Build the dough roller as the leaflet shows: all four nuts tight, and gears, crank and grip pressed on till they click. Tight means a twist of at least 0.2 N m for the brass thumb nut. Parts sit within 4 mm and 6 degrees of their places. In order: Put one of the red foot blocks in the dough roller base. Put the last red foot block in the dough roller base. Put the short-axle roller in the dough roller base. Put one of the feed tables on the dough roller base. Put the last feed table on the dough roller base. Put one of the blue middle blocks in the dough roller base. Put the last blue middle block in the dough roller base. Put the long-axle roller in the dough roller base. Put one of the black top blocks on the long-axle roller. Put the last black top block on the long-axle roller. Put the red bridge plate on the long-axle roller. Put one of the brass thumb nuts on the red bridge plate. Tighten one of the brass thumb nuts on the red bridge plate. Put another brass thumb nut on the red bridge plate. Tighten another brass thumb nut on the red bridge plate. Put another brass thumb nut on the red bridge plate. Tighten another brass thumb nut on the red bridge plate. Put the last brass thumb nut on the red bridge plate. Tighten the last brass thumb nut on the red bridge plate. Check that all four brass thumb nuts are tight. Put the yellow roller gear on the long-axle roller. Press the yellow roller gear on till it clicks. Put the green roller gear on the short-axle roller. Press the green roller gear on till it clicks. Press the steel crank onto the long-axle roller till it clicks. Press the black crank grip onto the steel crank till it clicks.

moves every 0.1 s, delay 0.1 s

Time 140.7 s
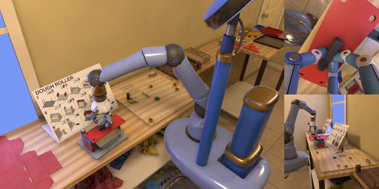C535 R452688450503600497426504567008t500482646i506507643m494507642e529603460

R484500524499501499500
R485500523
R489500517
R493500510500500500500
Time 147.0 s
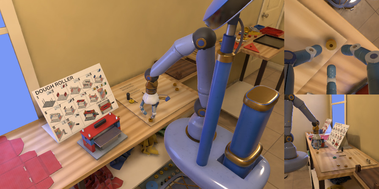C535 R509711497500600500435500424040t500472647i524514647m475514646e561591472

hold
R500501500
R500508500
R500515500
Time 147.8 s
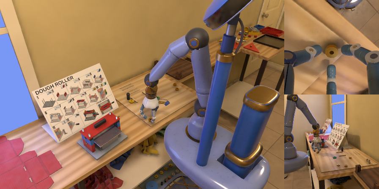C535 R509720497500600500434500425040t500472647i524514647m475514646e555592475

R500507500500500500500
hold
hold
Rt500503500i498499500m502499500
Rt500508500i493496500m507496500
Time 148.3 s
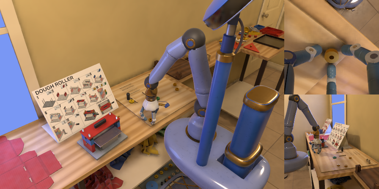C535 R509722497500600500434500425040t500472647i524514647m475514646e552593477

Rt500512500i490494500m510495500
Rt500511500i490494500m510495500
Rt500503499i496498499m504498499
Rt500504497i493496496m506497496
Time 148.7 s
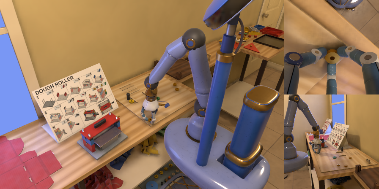C535 R509722497500600500434500425022t500482647i517510647m483510647e552593477

R500499500t500506496i491495494m508495495
R500492500
R500484500
R500480500i492495496m508496496
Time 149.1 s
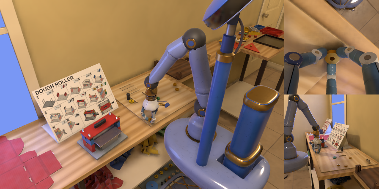C535 R509722497500600500434500425020t500483646i516509646m484509646e553593476

R500481500
R500488500
R500496500
R500499500
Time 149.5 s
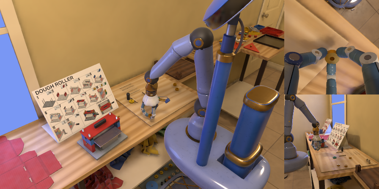C535 R509714497500600500434500425020t500482646i516509646m484509646e559591473

hold
R500498500500499500500
R496487498500495500500
R491475495500487500500
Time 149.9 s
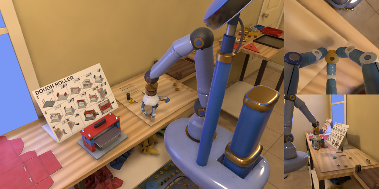C535 R509713497500600500435500424020t500482646i516509646m484509646e559591473

R480471489500471500500
R469473484500455500500t500507497i491495496m509496496
R463478481500447499500
R462482481500444499500
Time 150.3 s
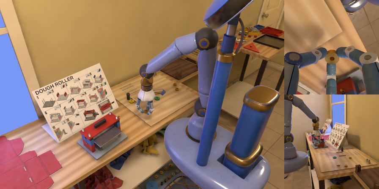C535 R501702493500600500470500404020t500482646i516509646m484509646e562590470

R461484480500443500500i491494495
R461485480499444500500
R461484480499444500500
R461484480500444501500
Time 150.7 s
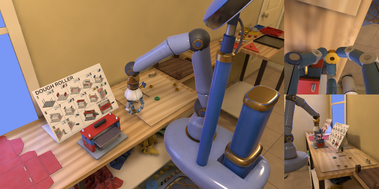C535 R485695484501600500551499414020t500483646i516509646m484509646e554592472

R463486481500446501500e478507502
R466488482500448501500e477508504
R473496486499460500500e480509517
R483503491499474500500e485511530
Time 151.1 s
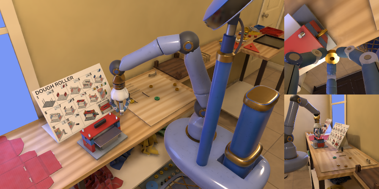C535 R469689475501600501597499477020t500483646i516509646m484509646e544595474

R491503496499487501500e493508524
hold
R500499499500499501500
hold
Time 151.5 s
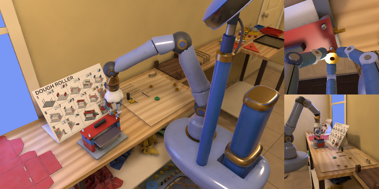C535 R464689473501600500600499502020t500483646i516509646m484509646e540599482

hold
R501501499
R501502499
R500504499
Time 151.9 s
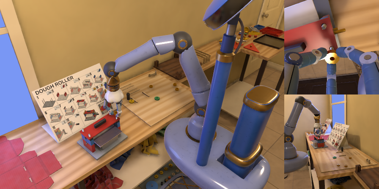C535 R464689473500600500600500502020t500483646i516509646m484509646e540598482

R500505500
R500505500
R500505500
R500504500i491496496m508495496
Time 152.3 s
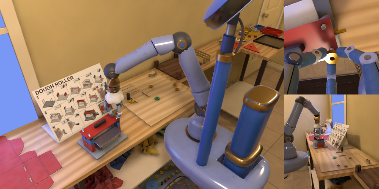C535 R464691472500600500600500502020t500483646i516509646m484509646e539599482

R501504501
hold
R500500500
hold
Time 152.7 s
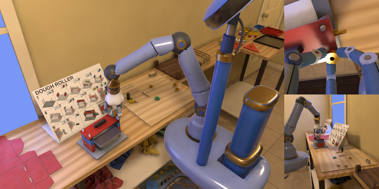C535 R464693473500600500600500502020t500483646i516509646m484508646e539599483

Rt500504498i495497498m506498498
R500500500
R500502500i495496497
R501504500i494496497
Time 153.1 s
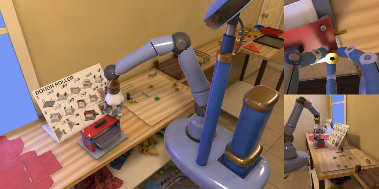C535 R464693473500600500600500502021t500482646i516509646m484509646e539599483

R501505500
R500504500500502501500
R500502500500513501500
R500501501500526500500t500506498i492496497m506496497
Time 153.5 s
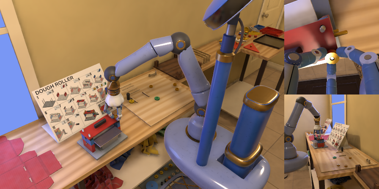C535 R464695472500600500600500501020t500482646i516509646m484509646e538599483

R500501501500540500500t500507497i491496496m507495496
R501501501500551500500i490496496m508495496
R501501500499556500500m508494496
R501501500499557500500
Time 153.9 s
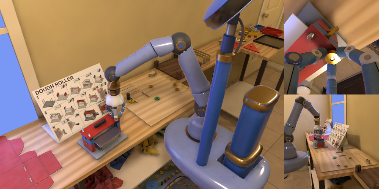C535 R464695473500600500586500449020t500482646i516508646m484509645e538599480

R501501500500556500500i491497496
R500501500500557500500
R500501500500556500500
R500501500500557500500
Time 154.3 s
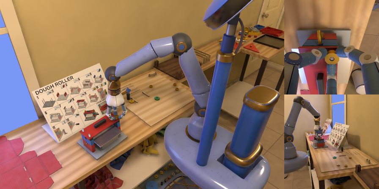C535 R464695473500600500520500402020t500483646i516508646m484509645e538598476

R500501500499557500500
R500500500499556500500
R500500499500556500500
R500501499500557500500
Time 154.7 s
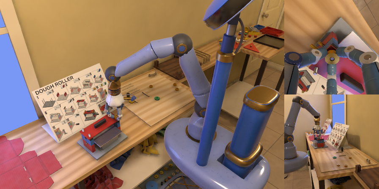C535 R464695473500600500440500420020t500483646i516508646m484509645e538598473

R500501499499557500500i490497496m507493496
R500500500499556500500
R500500500500556500500
R499501500500557500500
